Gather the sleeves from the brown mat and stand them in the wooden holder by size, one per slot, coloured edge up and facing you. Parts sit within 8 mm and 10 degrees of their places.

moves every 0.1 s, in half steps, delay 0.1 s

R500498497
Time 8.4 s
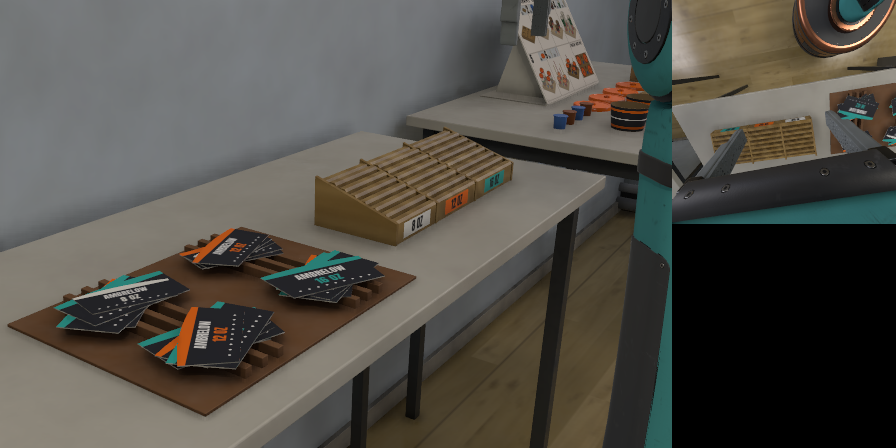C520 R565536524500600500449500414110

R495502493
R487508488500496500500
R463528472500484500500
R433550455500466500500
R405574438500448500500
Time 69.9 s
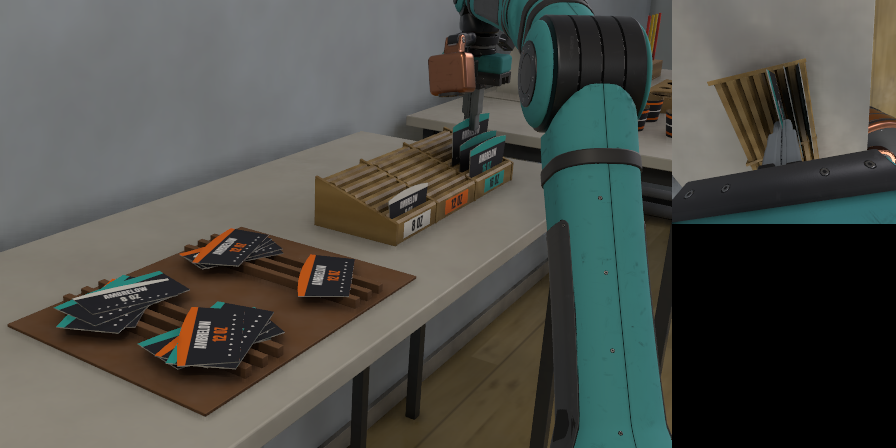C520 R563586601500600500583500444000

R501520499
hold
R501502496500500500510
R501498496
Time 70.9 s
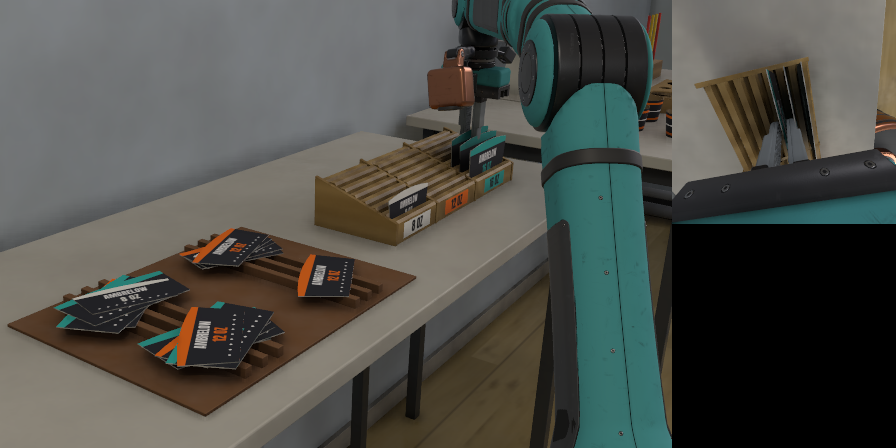C520 R563590601500600500583500444010

R488448475
R472438447500496500500
R452450410501490501500
R438472378501484501500
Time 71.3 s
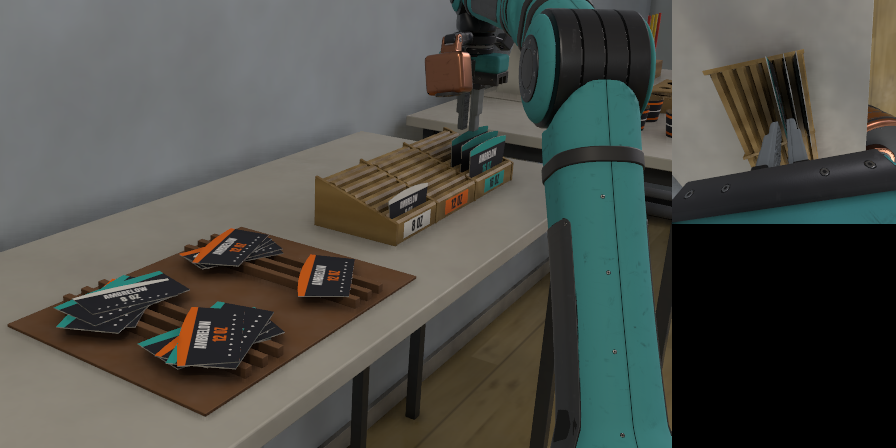C520 R561583597500600500583500444010

R426496359500480500500
R423506350500478500508
R421514349500478500500
R421516346500480500521
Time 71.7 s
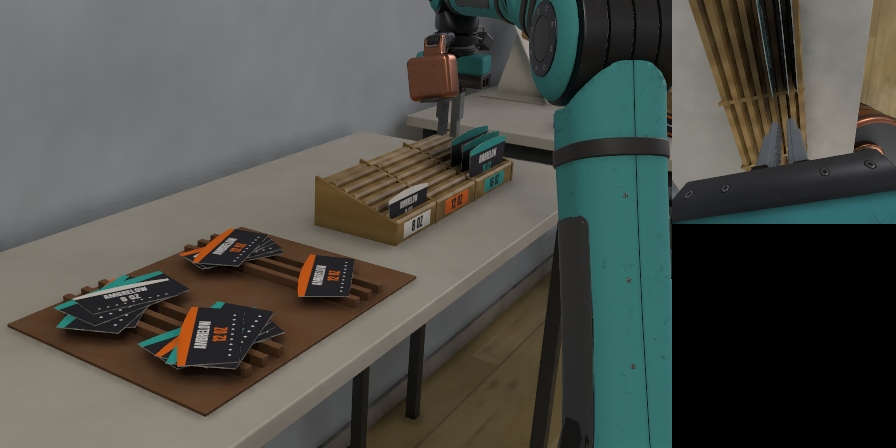C520 R548582574500600500589500454010

R420518345499480501500
R418520344499480501522
R418522344499480501500
R418522344499482501512
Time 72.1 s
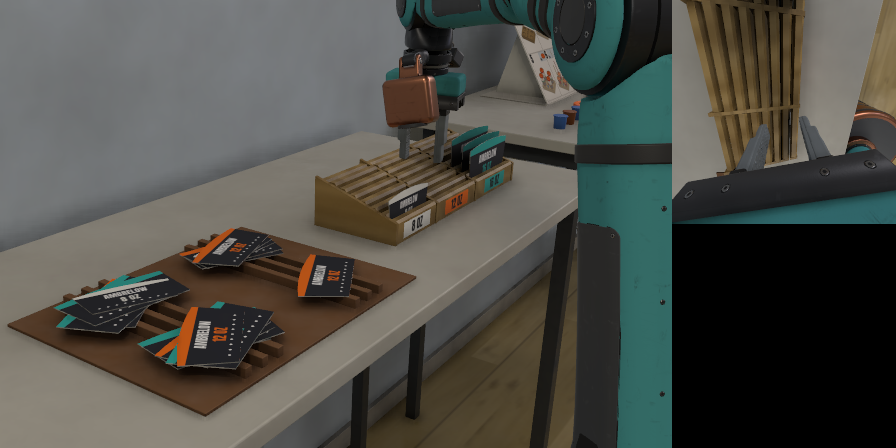C520 R533586546500600501594500466042

R418524344499482501500
R418526344499480501511
R418528344499480501500
R417530345499478501505
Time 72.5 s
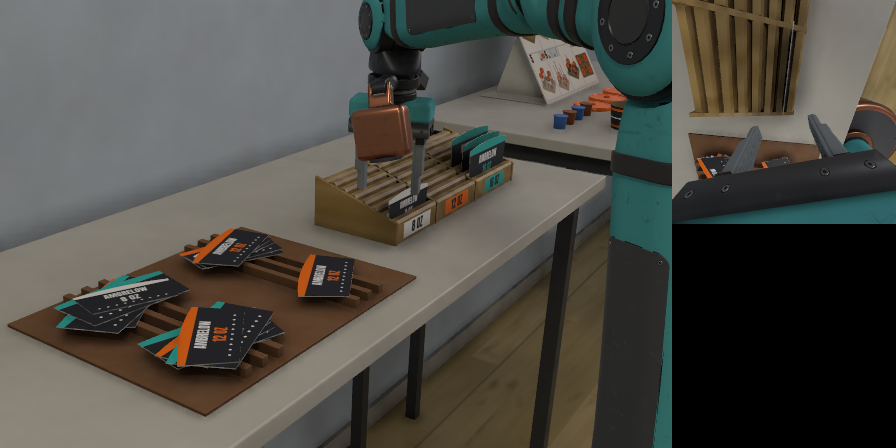C520 R521590523500600501597500475065

R418534346497478500500
R421536352499478501500
R432538370499482501500
R446536396499488501500
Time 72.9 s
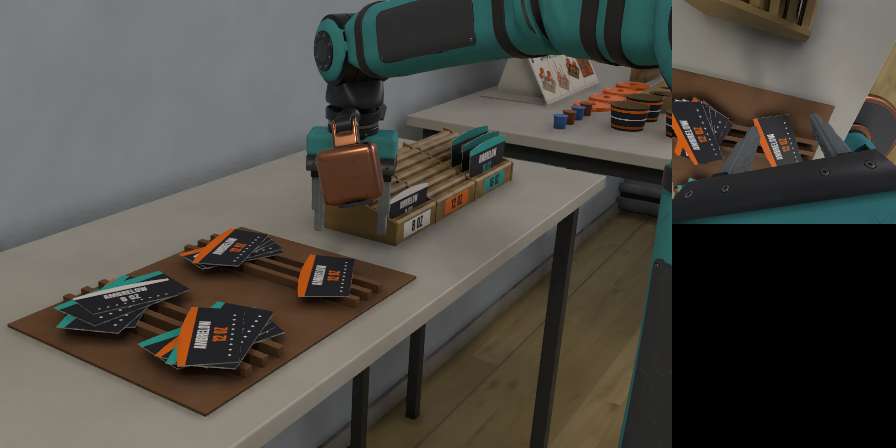C520 R508597498500600501599500488070

R466532434499492501500
R480526465
R494516486
hold
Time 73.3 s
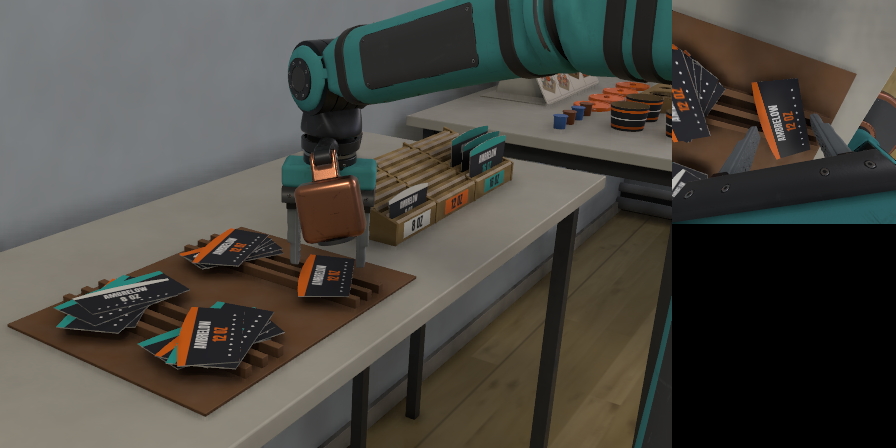C520 R502602487500600500600500492070

hold
R500496500500500500500
hold
hold
R501506499
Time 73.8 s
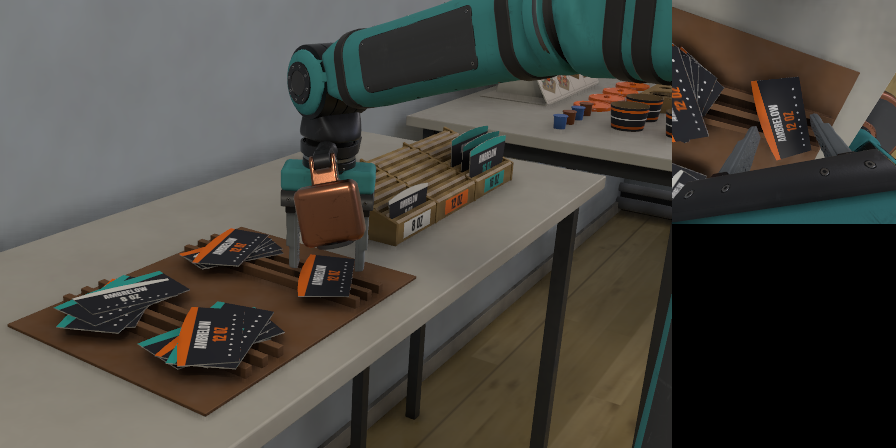C520 R502603487500600500600500492070

R500514497
R500518497
R500512500
R501506499
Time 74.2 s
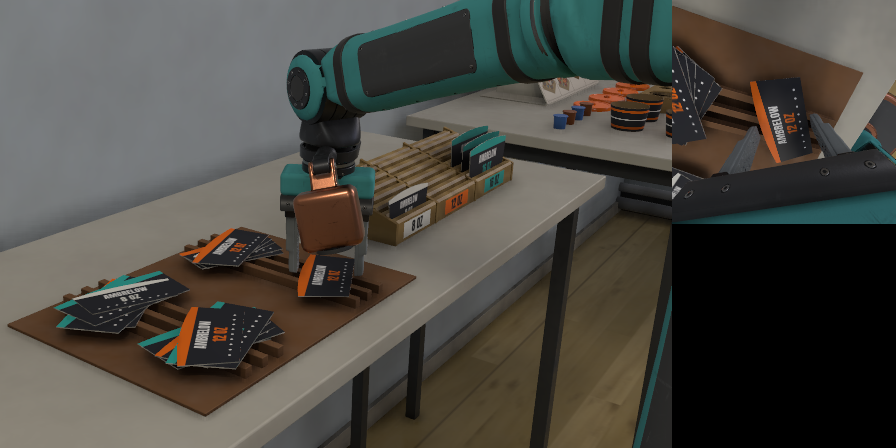C520 R502605487500600500600500492070

hold
hold
R501498499500500500492
hold
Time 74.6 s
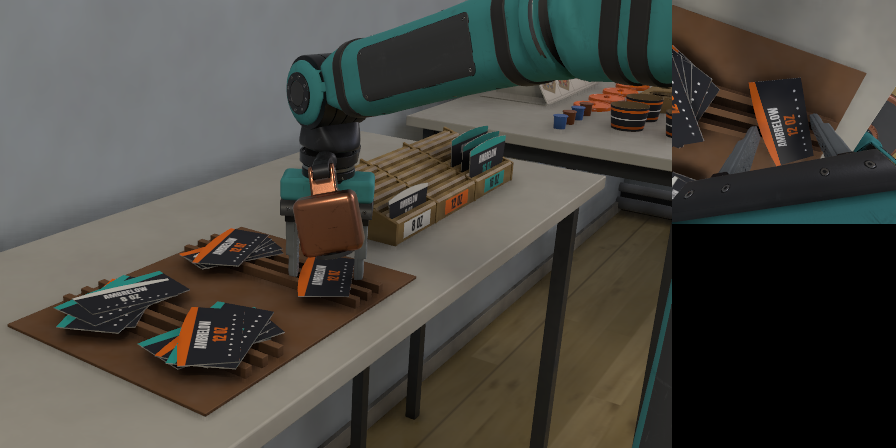C520 R502606487500600500600500492070

R501498499500500500492
hold
R501500499500500500492
hold
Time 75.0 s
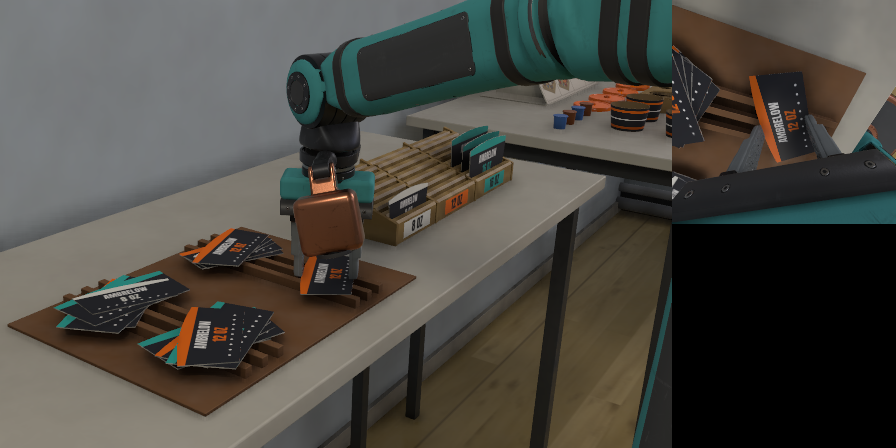C520 R502606487500600500600500492057

R501500499500500500492
hold
R501500499500500500492
hold
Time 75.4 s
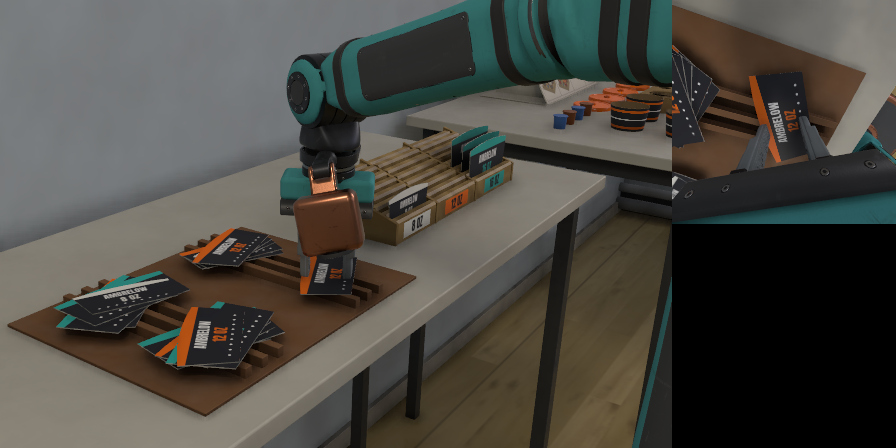C520 R502606487500600500600500492042

R500500497500500500492
hold
R501500499500500500492
hold
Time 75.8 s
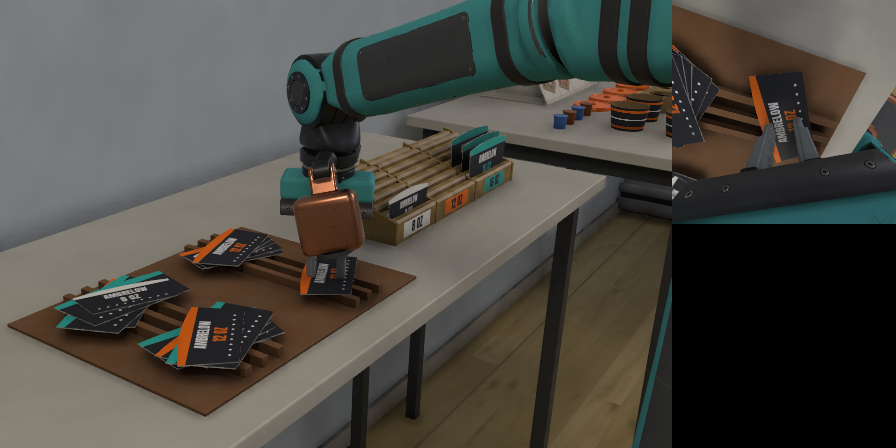C520 R502606487500600500600500492026

R501500499500500500492
hold
R501500499500500500496
hold
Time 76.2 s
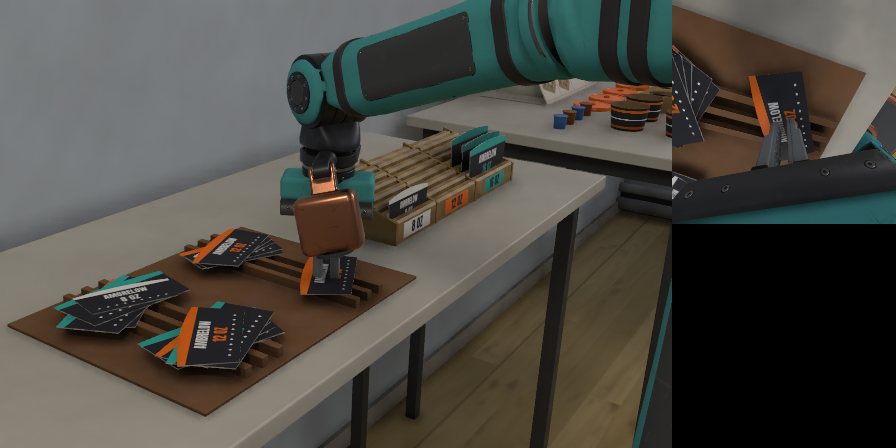C520 R502606487500600500600500492010

R501500499500500500497
hold
hold
R501492499
R501484499
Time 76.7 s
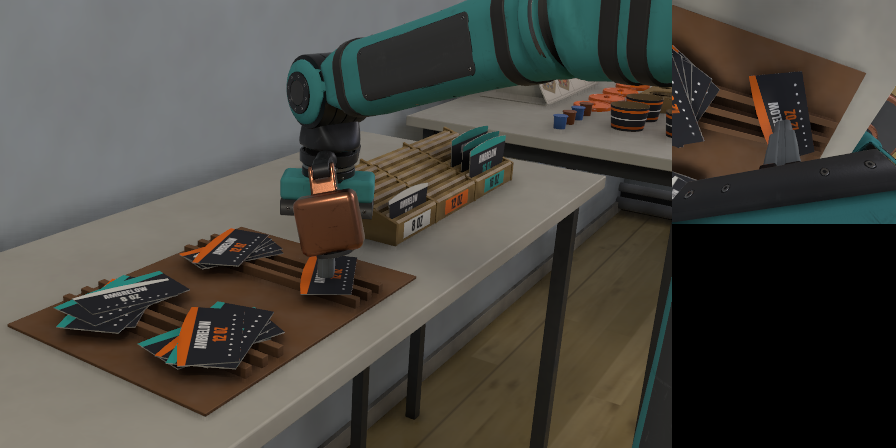C520 R502606487500600500600500492000

R501480499
R500480497500500500540
R499486499500500500540
R500492500500500500540
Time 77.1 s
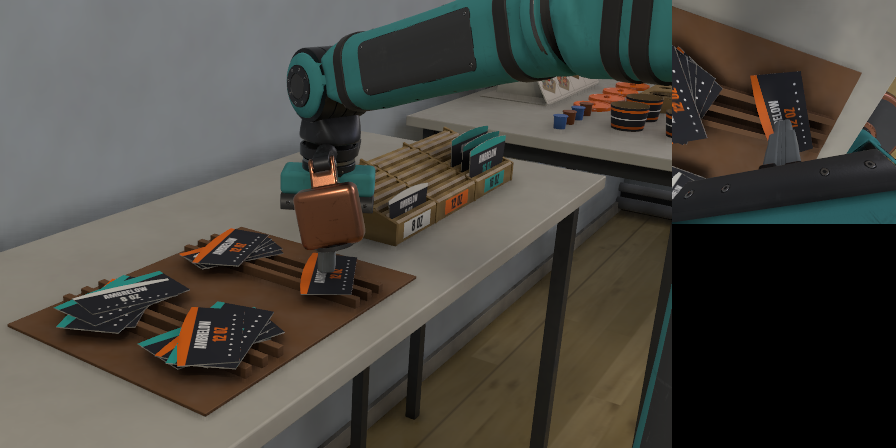C520 R502603487500600500600500492008

R501496499501500501540
hold
hold
hold
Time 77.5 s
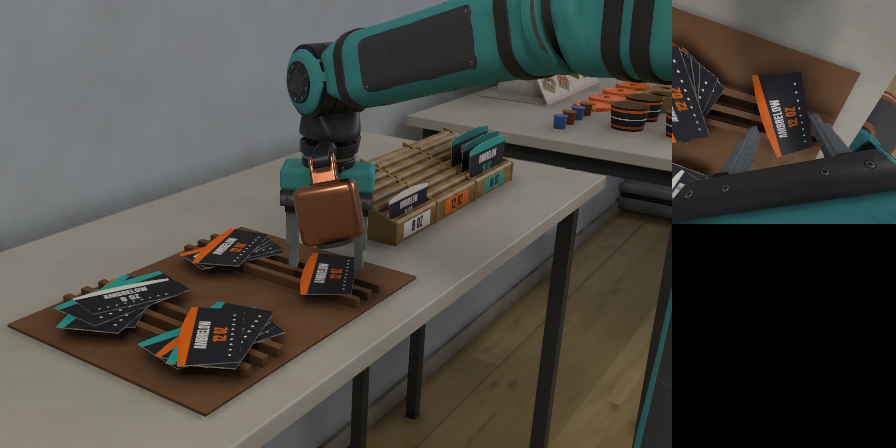C520 R502603487500600500600500492070

hold
R501500501
R504504504
R506506508500502500500
R506506508
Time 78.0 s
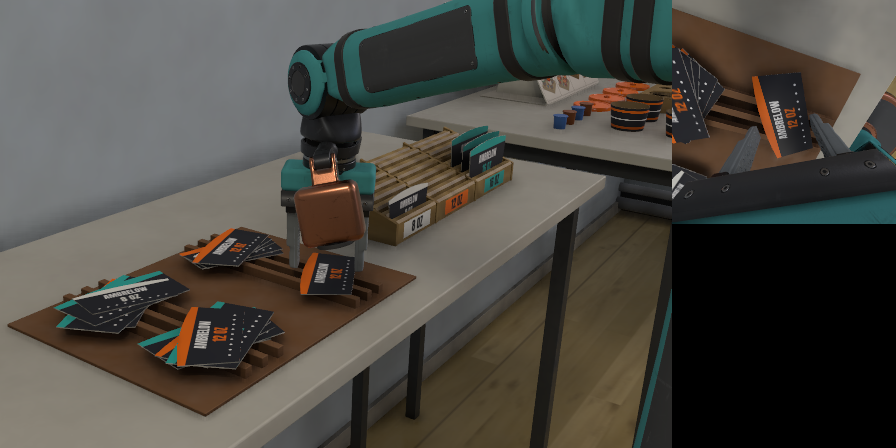C520 R502603488500600500600500492070

R504508504
R501508501
R501510499
R501508499
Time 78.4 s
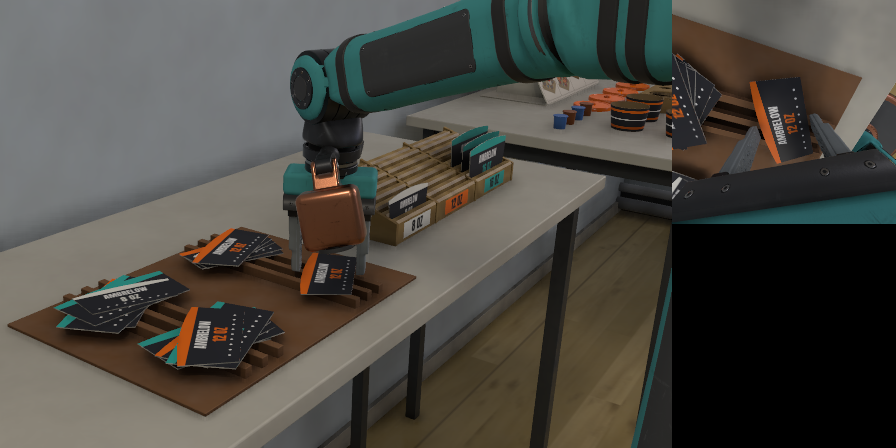C520 R502605489500600500600500491070

hold
hold
hold
R501498499500500500492
hold
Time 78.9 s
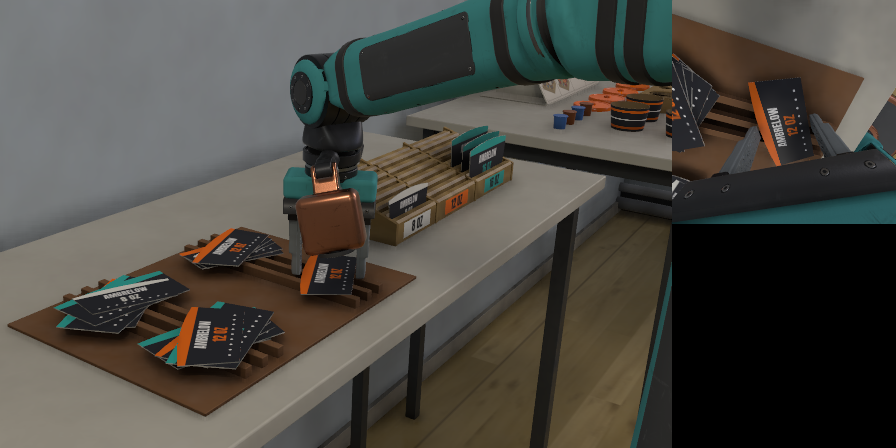C520 R502606489500600500600500491070

R501498499500500500492
hold
hold
R501498499500500500492
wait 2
R501490499
R503482500500502500500
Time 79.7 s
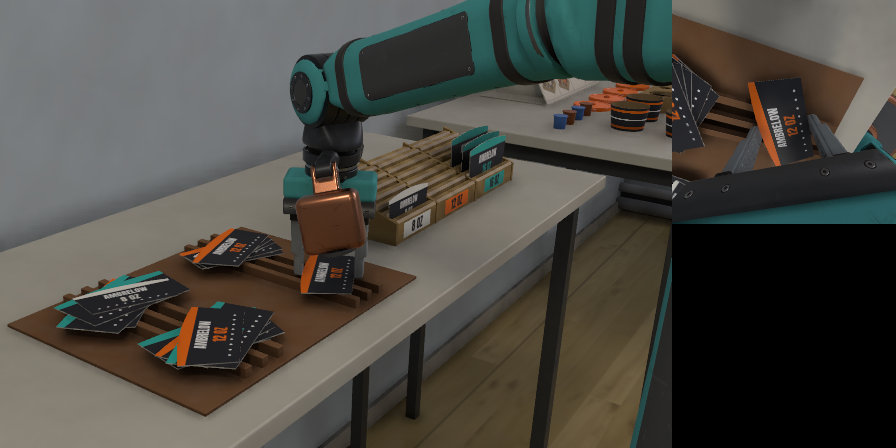C520 R503606489500600500600500491065

R517472502500516500500
R533466506500534500500
R544470508500560500500
R547478508500580500500
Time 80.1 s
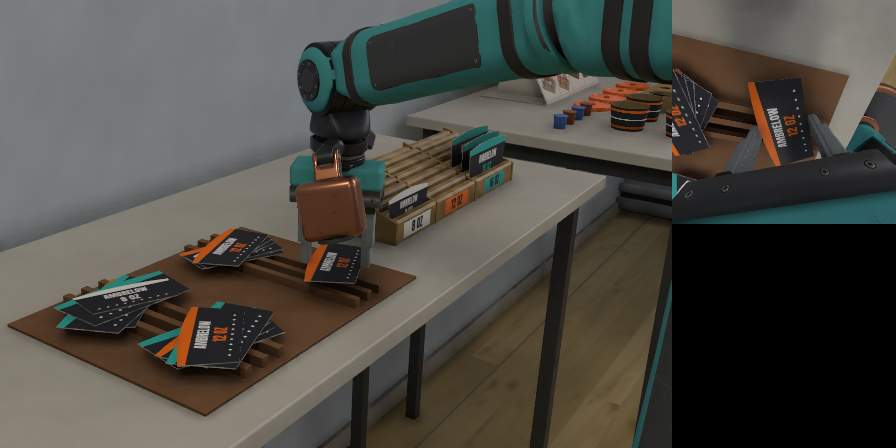C520 R506602490500600500598500480065

R546488509501594499500
R546492509501600499500
R544494511501600499500
R546496512501600501500
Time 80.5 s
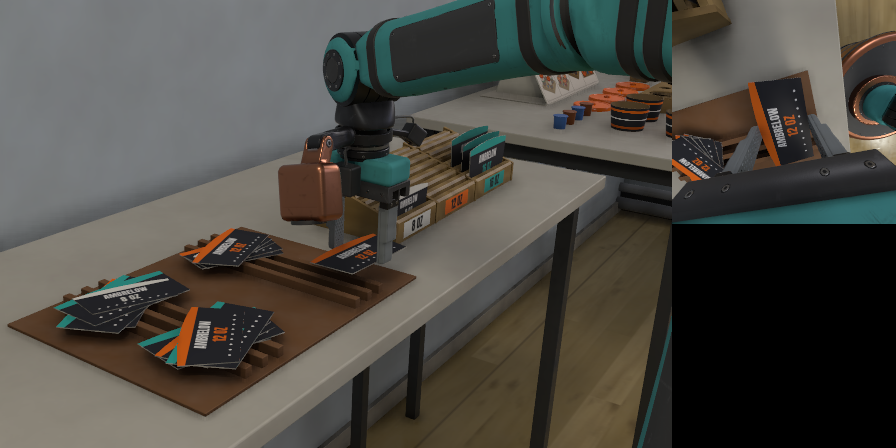C520 R513600491500600500574500433065

R549498515501602501500
R552498515501602501500
R553498516500602500500
R553498519501602499500
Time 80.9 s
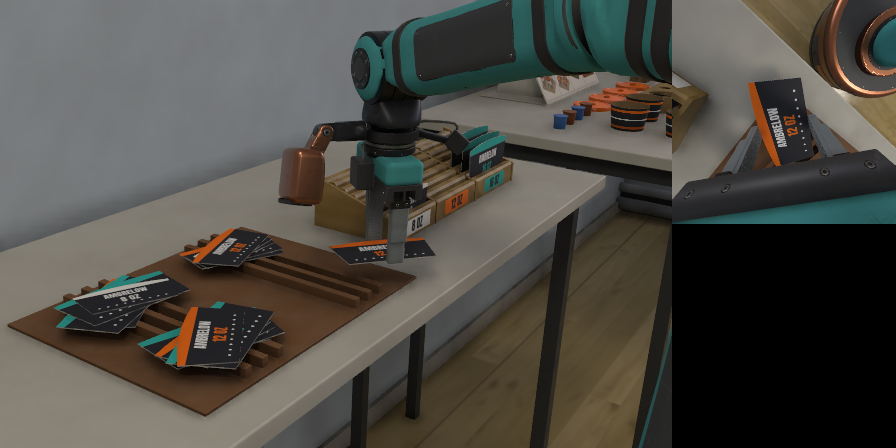C520 R522600494499600500517500401065

R555500520501602499500
R555500523501602499500
R555502523500602500500
R553502525500602500500
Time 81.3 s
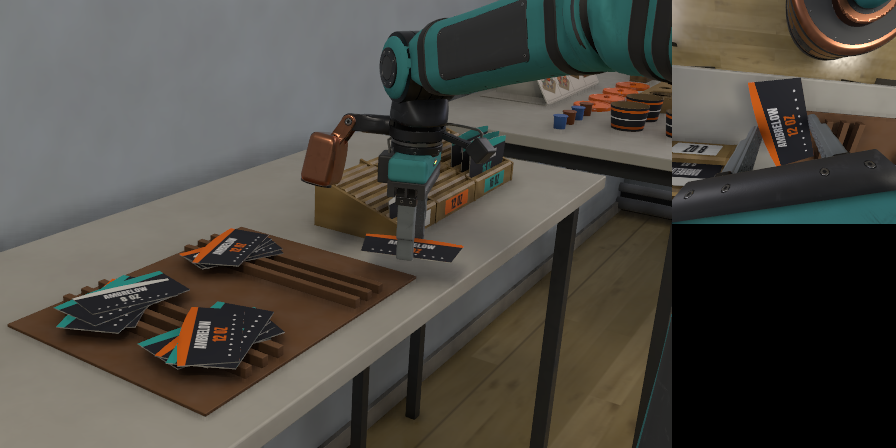C520 R530600498500600500465500406065

R552504523501602499500
R551504525501602499500
R551504525501602499500
R549506526501602499500
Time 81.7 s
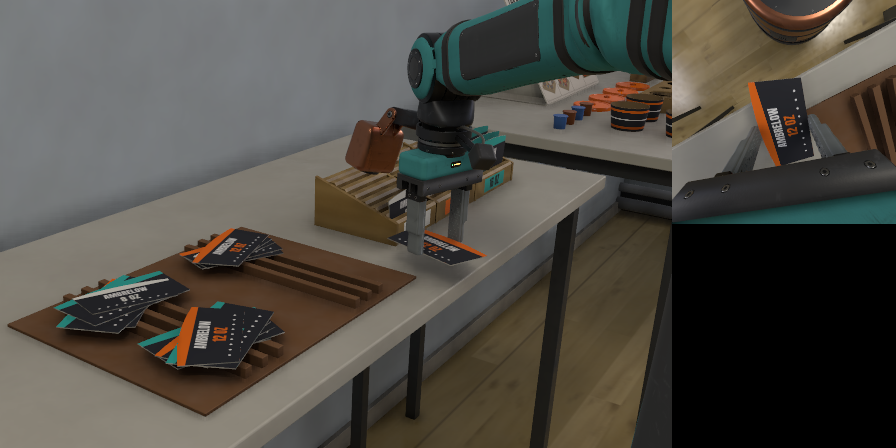C520 R539601502500600500418500442065

R548506525501602499500
R543506524501602499500
R543508524500602500500
R542510525500600500500
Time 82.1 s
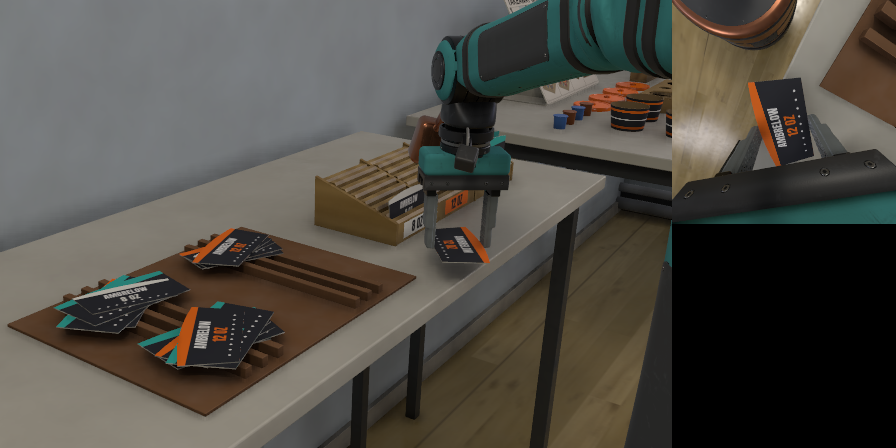C520 R546602507500600500400500498065

R547514529500594500500
R548518530501584499500
R541524527501556499500
R530528517501530499500
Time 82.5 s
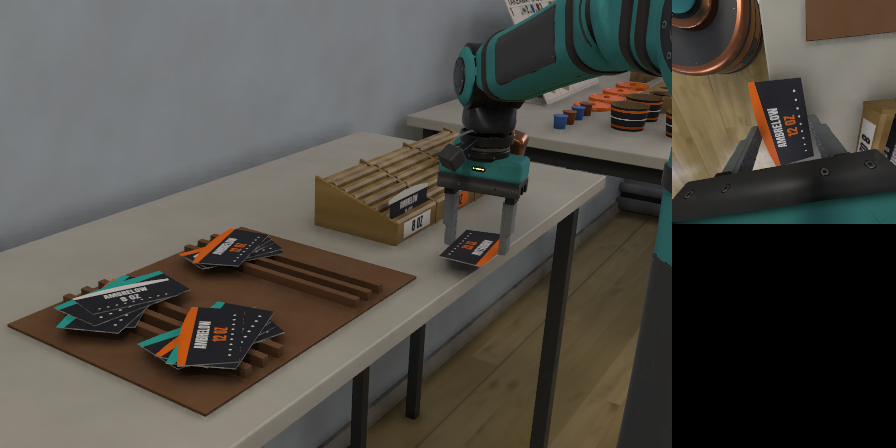C520 R554605512499600500413500550065

R516524509
R509516502
R501508499
R500502497500500500510
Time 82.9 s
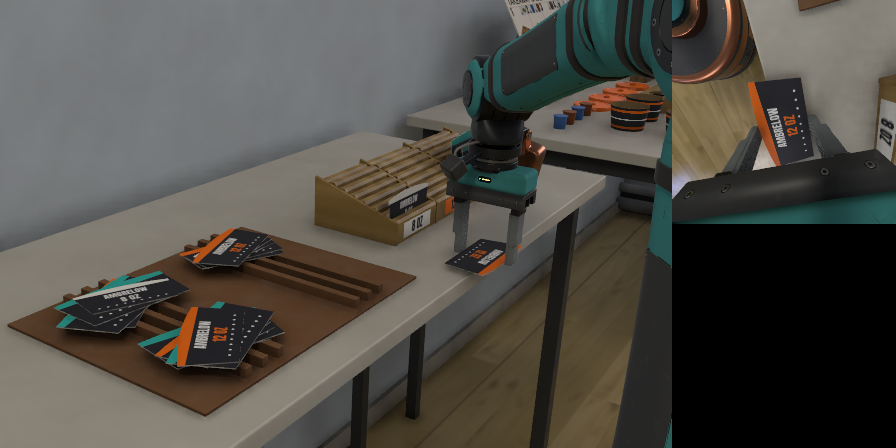C520 R557609514500600500417500556065

hold
hold
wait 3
R503492497505500507500
R503488497511500515500
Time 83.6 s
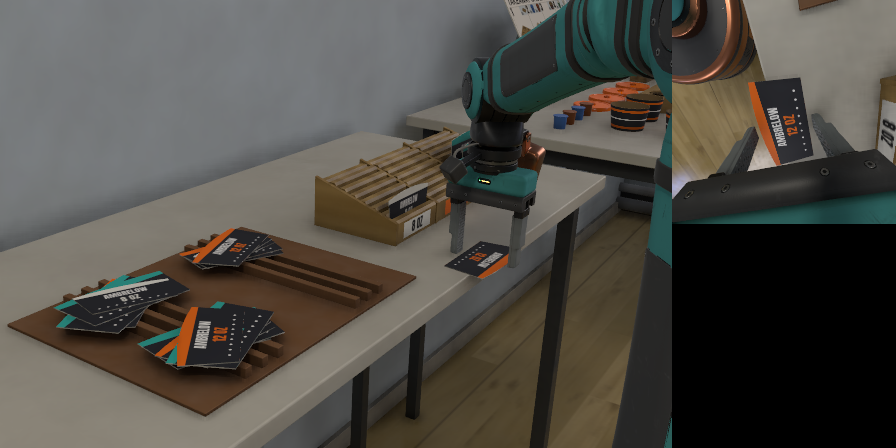C520 R557610514500600500417500556075

R504482496520500529500
R504482496526500537500
R508484494530500544500
R511488494532500545500
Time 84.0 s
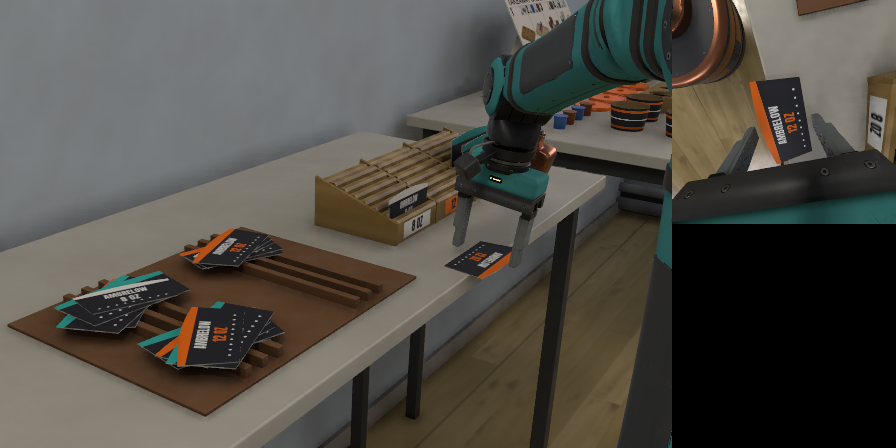C520 R557608514487599508418485556075

R514492491532500545500
R515494489532500545493
R515498489532502545500
R515498489532502545490
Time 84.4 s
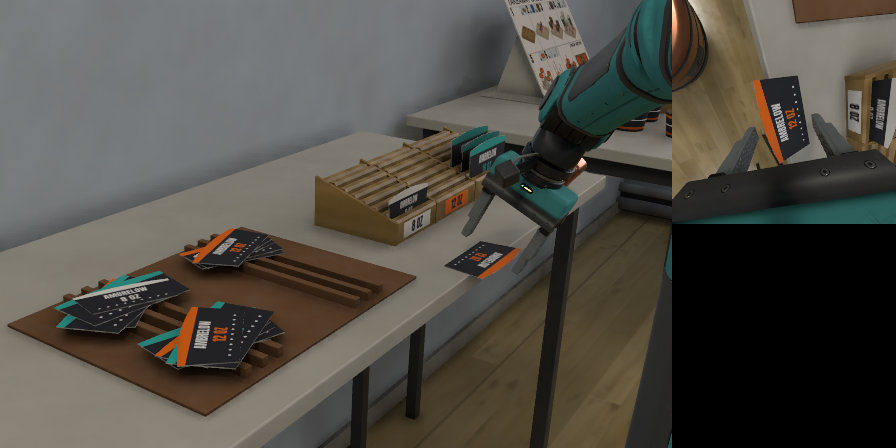C520 R559607513462589525426455550071

R514500488532502545500
R512500490532500545493
R511502491532500545500
R508504494532500545491
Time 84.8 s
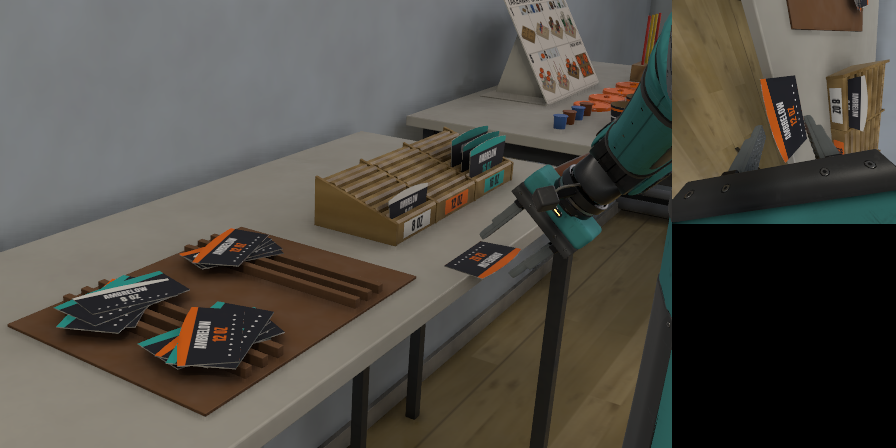C520 R561607511439568541444426538054

R504506496532500545500
R501504499532500545491
R494502503532500545500
R490498507530500544494
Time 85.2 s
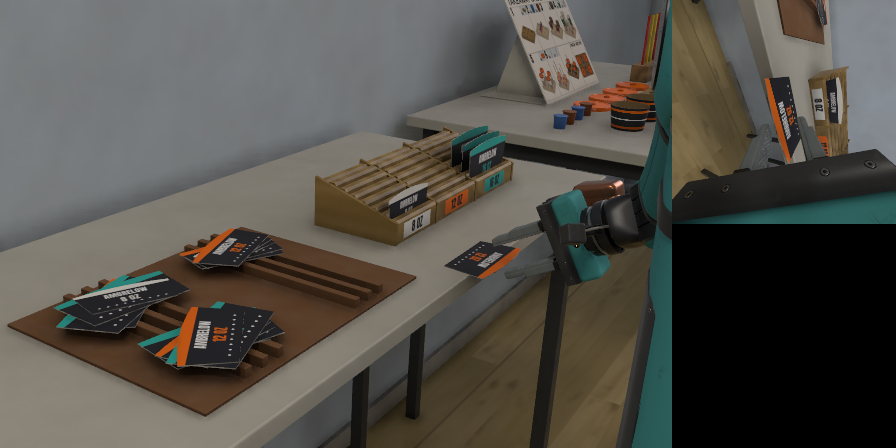C520 R562608510426545550463411525036

R486496509526500540500
R486496509520502532500
R490496505512500519500
R494496500507500510470
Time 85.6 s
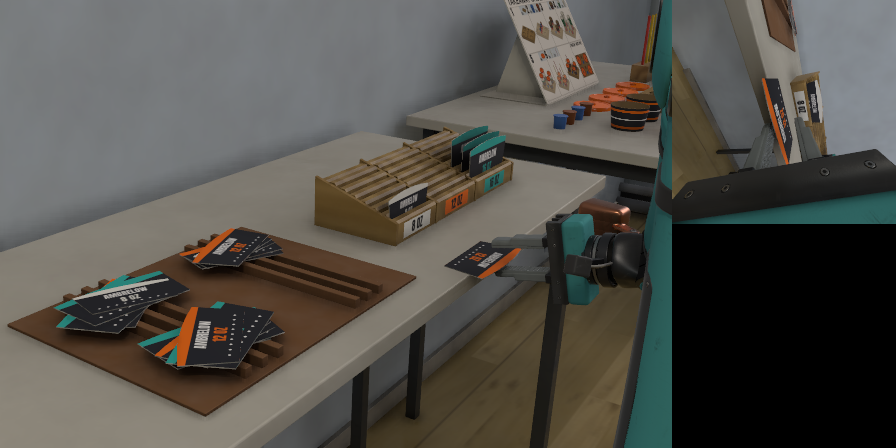C520 R559608512419517556486401510030

hold
hold
hold
hold
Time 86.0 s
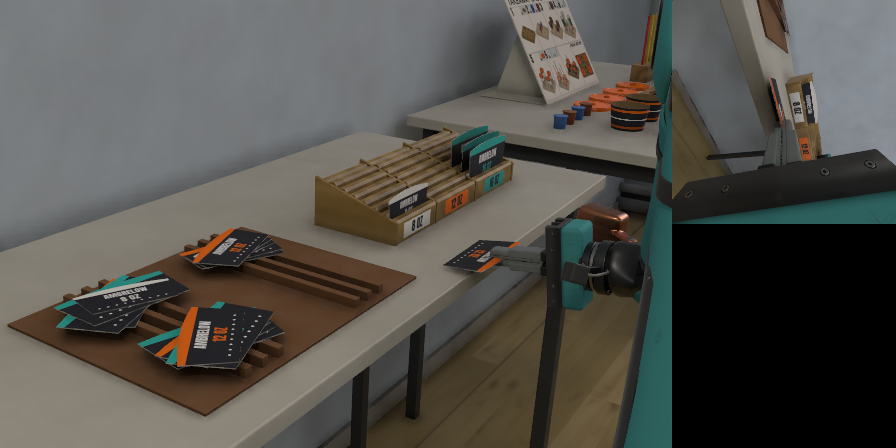C520 R559608513418514556488401507000

hold
R501486499
R500472500500500497500
R499448513506496476500
R498432526514492453500
R497428536525484431500
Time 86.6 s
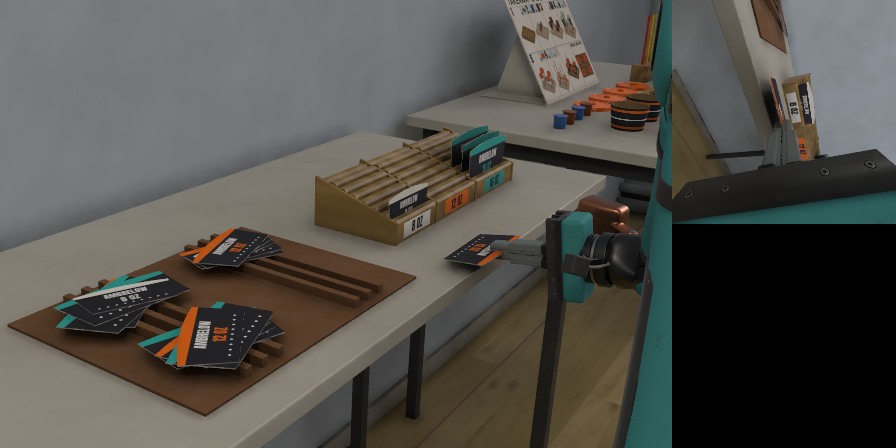C520 R559605513418516555485401507000

R498436541535476418500
R496446543542466413500
R496452545542460413500
R495456547542454416500
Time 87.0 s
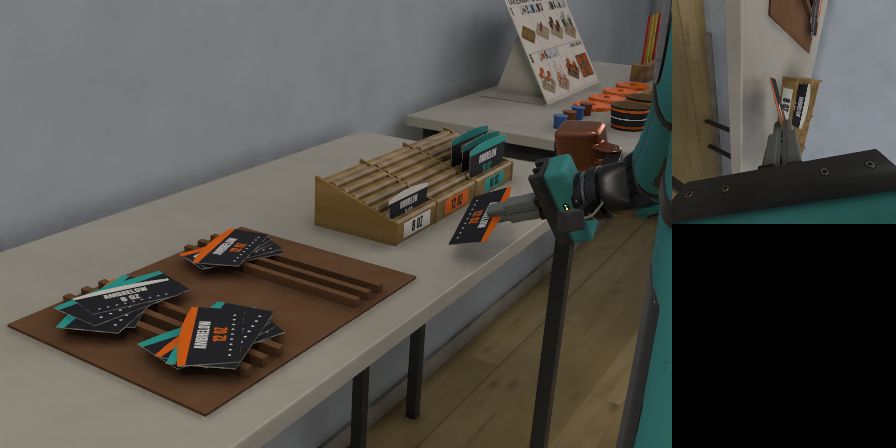C520 R558594520424541550446417486000

R495458550539448419500
R492460553536442422500
R492462556534438425500
R491464557529434427500
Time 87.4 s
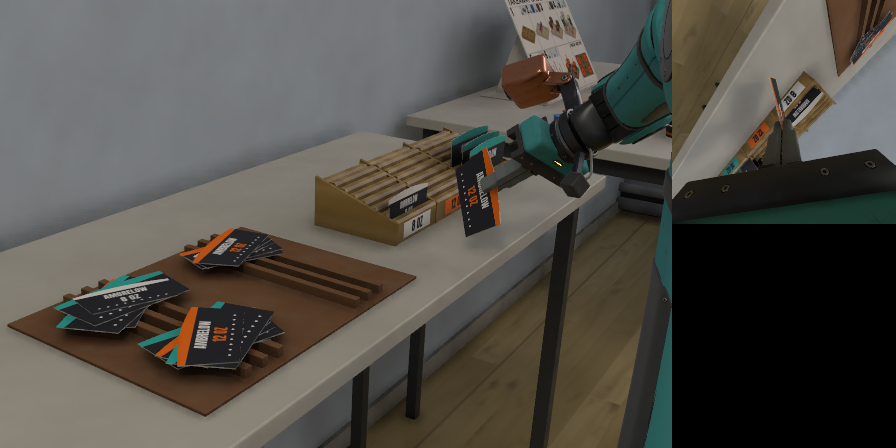C520 R557587530438567541424462447000

R490468558527430429500
R488470560521426433500
R488472560516422436500
R487476559511418437500
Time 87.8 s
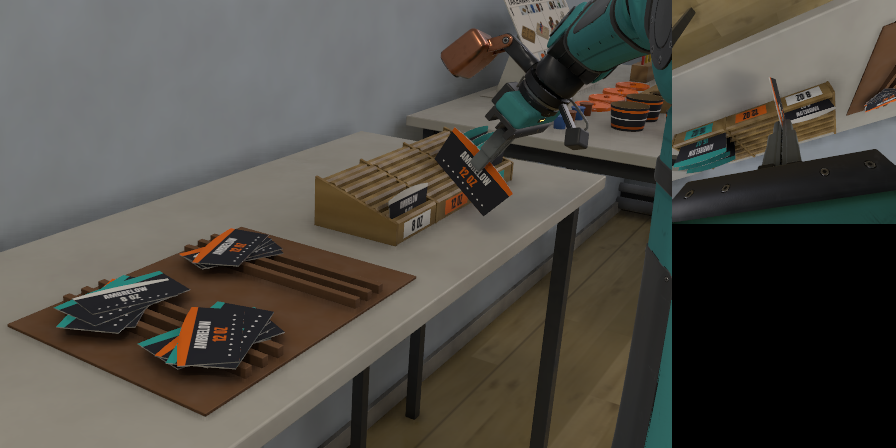C520 R555582538453582532441497420000

R487478559506414440500
R487482559502412445500
R487486559496410448500
R487490556494408454500
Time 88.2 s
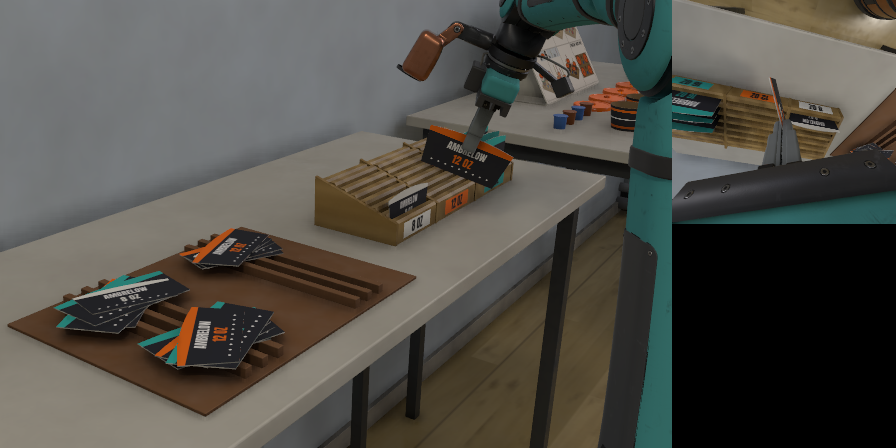C520 R553579550476596516495515401000

R487492553491406457500
R489496550491404465500
R492502547492404473500
R496516545494410483500
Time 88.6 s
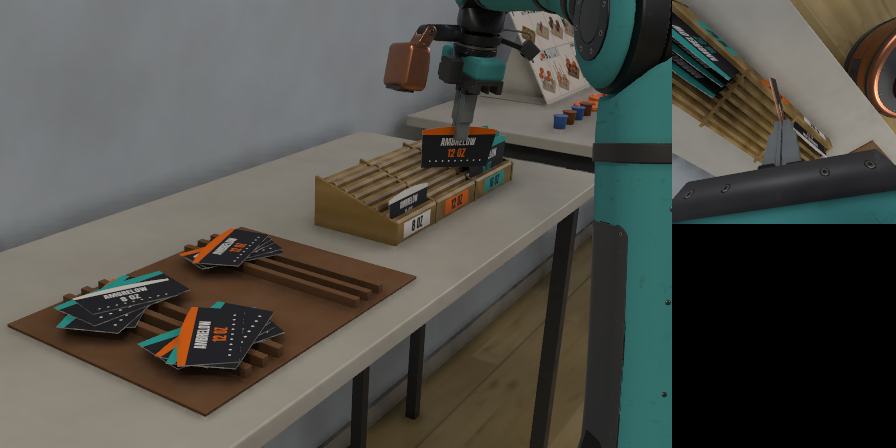C520 R551578558493600505544507411000

R499530543497422492500
R500538530498448496500
R501536514
R500522503
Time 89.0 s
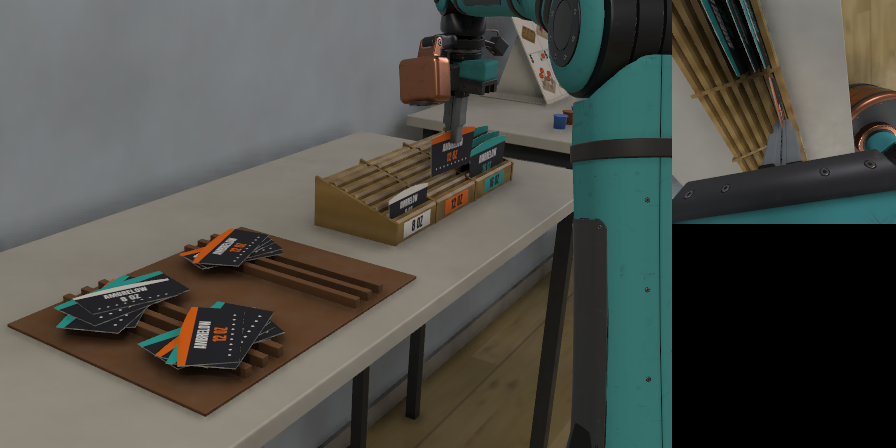C520 R550582566499600500580501440000

R500510497
hold
hold
hold
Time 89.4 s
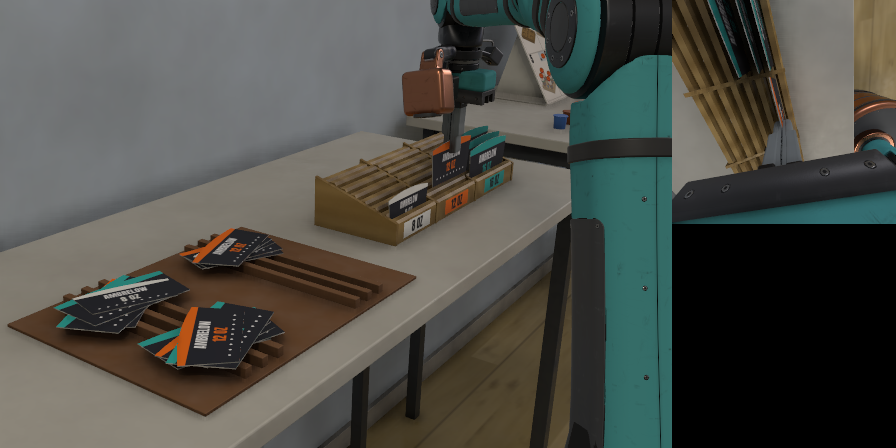C520 R550586566500600500582500443000

R501502499
R501508499
R500520497
R500530497
R500536497
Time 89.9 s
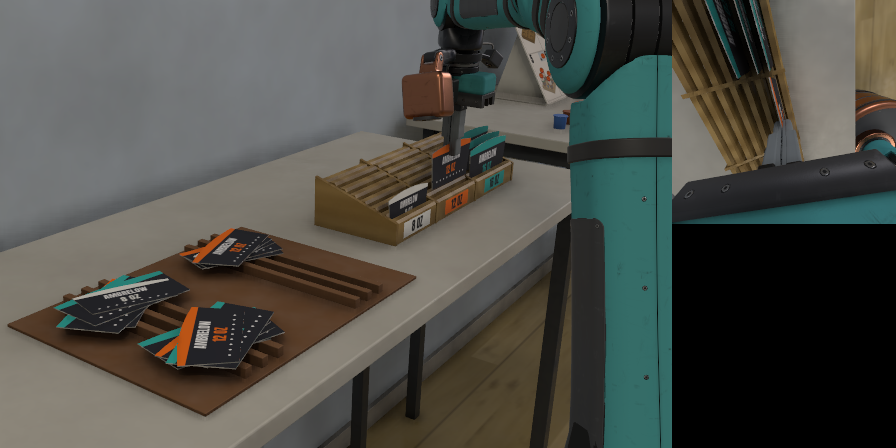C520 R550587566500600500582500443000

R501536499
R500528497
R500518497
R500510497501498499500
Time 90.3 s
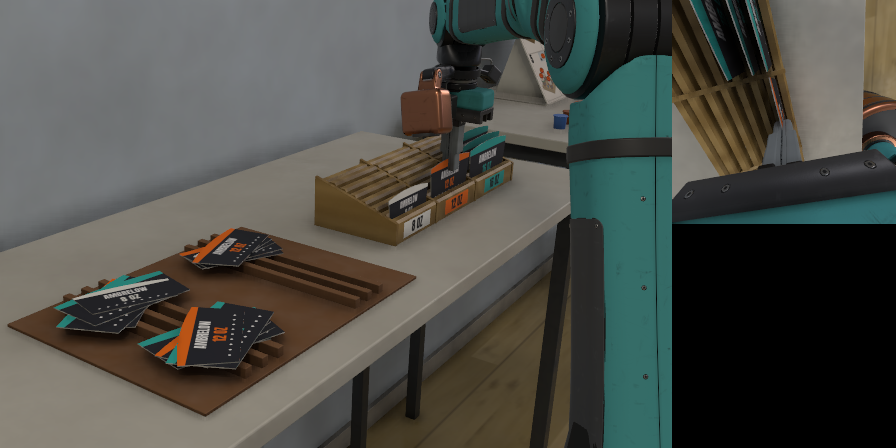C520 R550593566500600500582500443000

R501502499501498499510
hold
R500496497500500500500
hold
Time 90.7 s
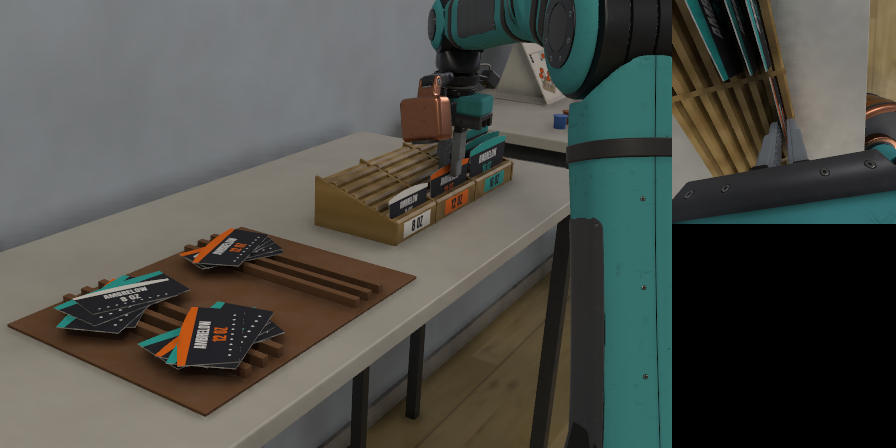C520 R550595567500600500583500444010

hold
hold
R501484499
R497470494
R478448480500498500500
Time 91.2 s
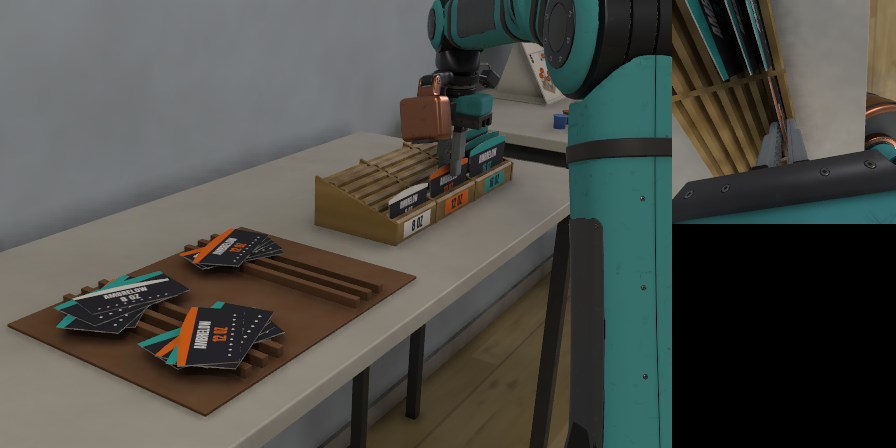C520 R550595566500600500583500443010

R452438461500496500500
R416448434500490500500
R387468413500484500500
R370490399500482500500
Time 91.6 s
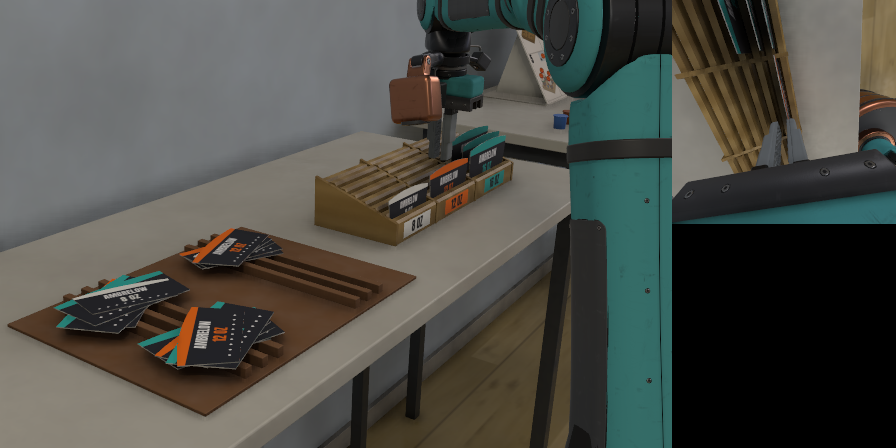C520 R543586562500600500584500445010

R362502395500482500515
R361508394500482503500
R361512394500482503523
R361516394499484501500
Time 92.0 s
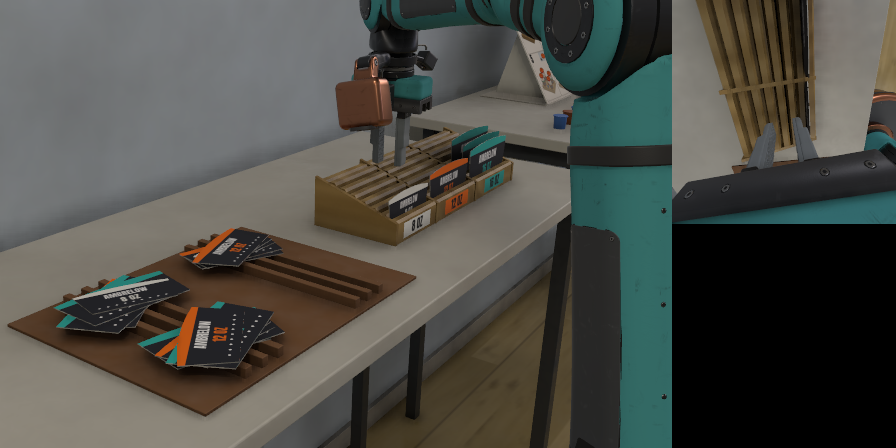C520 R518586543501600500589500455035

R361518394499484501514
R361524394499484501500
R361526394500482503513
R364534394499482501500
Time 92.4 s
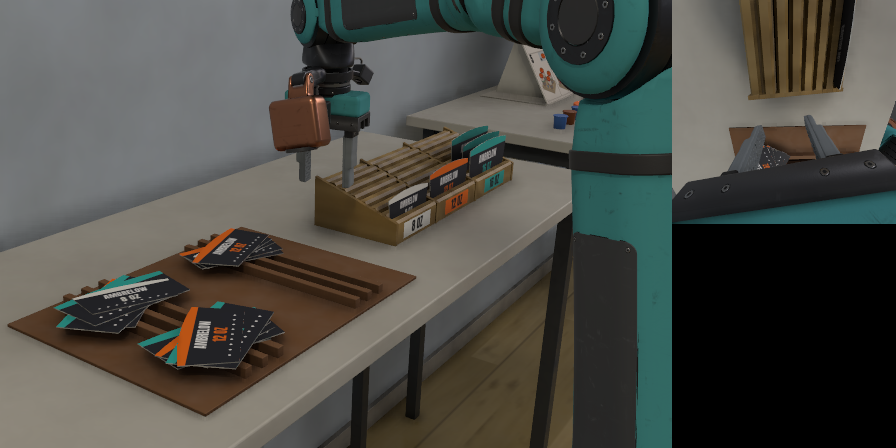C520 R498589528501600500593500463055

R370538399499482501500
R390544416499484501500
R414546434
R447542457499494501500
